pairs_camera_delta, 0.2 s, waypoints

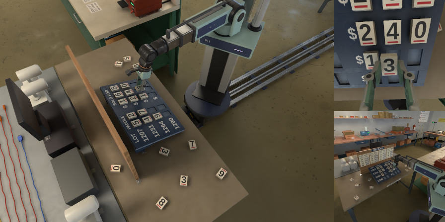R -152 -143 1264, -25 64 72, -53 -72 46, 33. Base. Camera 1100, 0 -53 -85

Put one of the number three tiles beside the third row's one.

position x=-6 y=-2 z=+11 rotation rx=+0.1 ry=-0.9 rz=+0.1 grip=-32 | base forward=+0 left=+0 turn_left=+0.0
